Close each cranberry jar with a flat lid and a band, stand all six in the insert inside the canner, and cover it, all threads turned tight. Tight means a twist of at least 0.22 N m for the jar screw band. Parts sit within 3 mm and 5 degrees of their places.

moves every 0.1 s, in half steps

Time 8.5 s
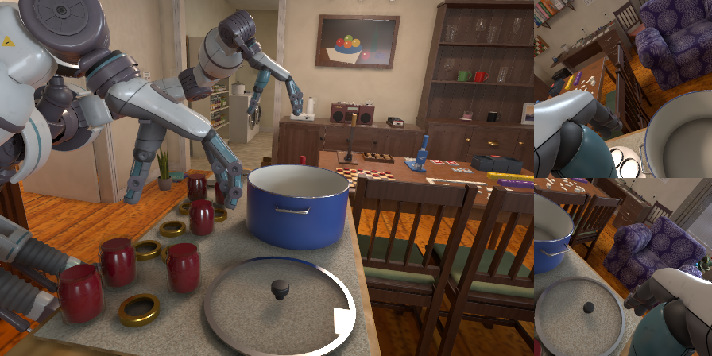C518 R469544363501600500599499511119t521486652i530630654m506630655e355549318 L506527499501600500401501489119t522514652i530370654m506370654e427515591

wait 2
L500502500
R500502500e498498501 Le498496501
Re497496499 Le499494503
Re496496500 Le497492504
Re496496500 Le497492504
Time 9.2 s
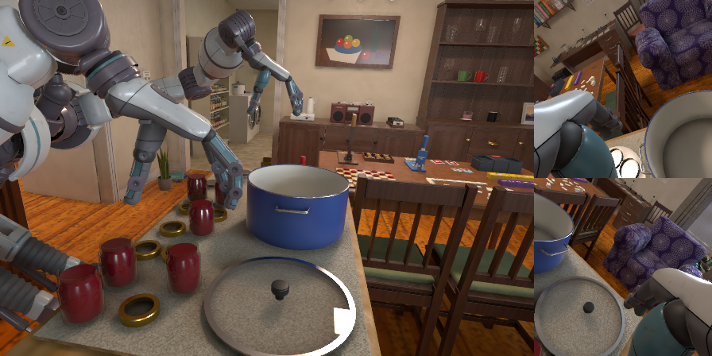C518 R469544363501600500599499511119t521486652i530630654m506630655e354548318 L506527499501600500401501489119t522514652i530370654m506370654e427514591

Re496494500 Le497490504
Re496494500 Le497490504
Re494492501 Le495486504
R500502500e494492501 L500502500e495484504
Re494490501 Le496484506
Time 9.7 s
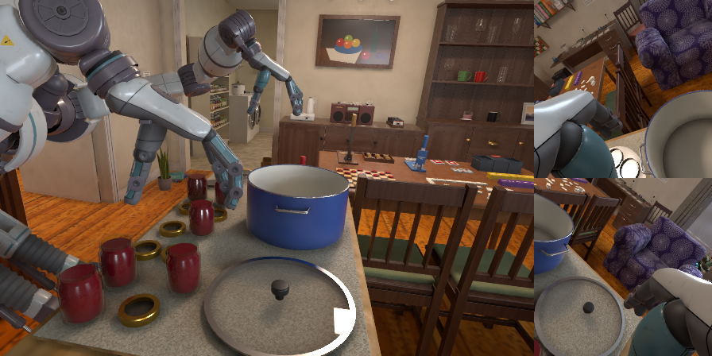C518 R469544363501600500599499511119t521486652i530630654m506630655e353546318 L506527499501600500401501490119t522514652i530370654m506370654e426510592

Re492492502 Le495486504
Re492490502 Le494480505
R500502500e492492502 L500504500e495482504
Re493492503 Le495484504
Re491488504 Le495480504
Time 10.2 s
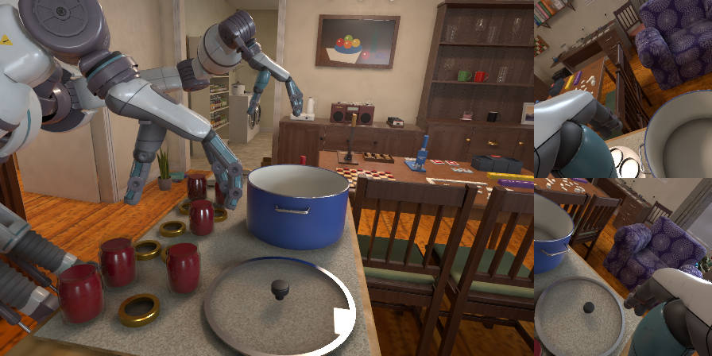C518 R469544363501600500599499511119t521486652i530630654m506630655e351544319 L506527499501600500401500489119t522514652i530370654m506370654e425506594

Re490486503 Le494476505
R498502501e491490504 Le494480505
Re491490504 Le494480505
Re491486504 L500502500e494478505
Re491486504 Le493478503
